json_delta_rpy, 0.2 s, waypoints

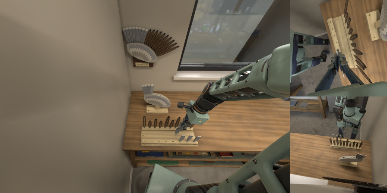R 327 83 214, -6 16 -99, 92 39 1, 2. Base. Head 24 45. Camera -6 168 737, 65 29 -71, 41 -91 0

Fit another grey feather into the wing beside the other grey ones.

{"arm": {"position": {"x": 18.3, "y": 8.1, "z": 100.0}, "rotation": {"roll": 0.0, "pitch": 0.5, "yaw": 0.1}, "grip": 0.00}, "base": {"forward": 0.4, "left": 0.3, "turn_left": -0.1}}
